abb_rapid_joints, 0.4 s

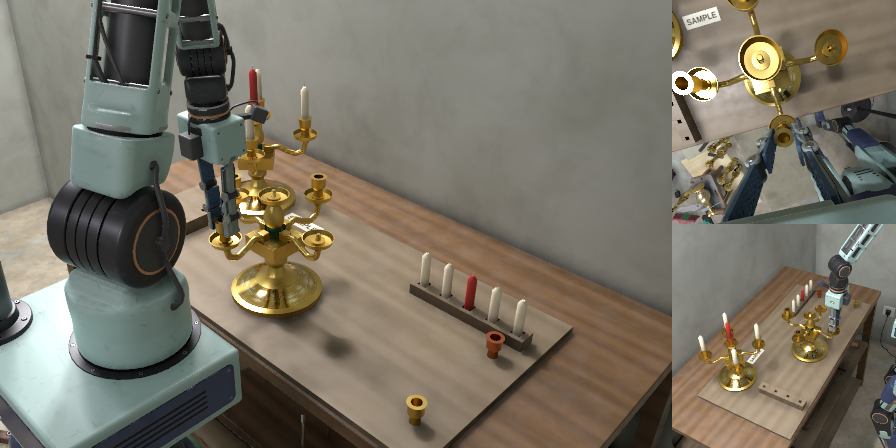R joints -16 16 25 128 -15 38 52, 322 218 1015, 3 -3 -100, 1 -100 3, 28. Torso joints 441. Base. Camera -275 -615 1613, 62 60 -51, 70 -71 1
MoveAbsJ [-16.3,16.4,24.8,128.1,-15.3,38.0,52.1], vmax, fine, tool0;
g_MoveTo 27.6;
Set_torso [440.7];
Set_base [0.0,0.0,0.0];

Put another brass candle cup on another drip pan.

MoveAbsJ [-16.4,16.5,24.8,128.1,-15.4,37.9,52.2], vmax, fine, tool0;
g_MoveTo 38.1;
Set_base [0.1,0.1,0.0];
